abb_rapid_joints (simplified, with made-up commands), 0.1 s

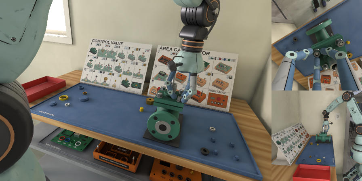R joints 32 14 106 6 54 -69, 376 -235 1024, 0 1 -100, 83 56 0, 24, tips 0 -20 146, 18 10 146, -16 10 146. Torso joints 270. Base. Camera -106 -242 1238, 86 30 -41, 36 -93 6
MoveAbsJ [32.1,13.8,105.8,5.7,54.0,-69.3], v10, fine, tool0;
g_MoveTo 23.7;
Set_thumb [0.0,-20.3,146.0];
Set_index [18.2,9.8,146.4];
Set_middle [-16.0,9.5,145.7];
Set_torso [270.1];
Set_base [0.0,0.0,0.0];

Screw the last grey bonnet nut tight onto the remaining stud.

MoveAbsJ [32.1,13.6,106.1,5.8,53.6,-95.0], v20, fine, tool0;
g_MoveTo 15.7;
Set_thumb [0.0,-16.3,147.0];
Set_index [14.2,7.8,146.4];
Set_middle [-14.0,7.5,146.7];
